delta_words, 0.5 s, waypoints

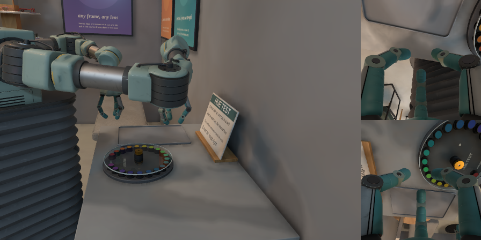R -14 313 906, 0 100 0, -98 0 19, 40, tips 0 -28 147, 24 14 147, -24 14 146. L -273 372 1099, 0 100 0, 80 0 -61, 39, tips 0 28 147, 24 -14 147, -24 -13 146. Base. Camera 491, 1 33 94, 100 -5 0

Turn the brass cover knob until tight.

done
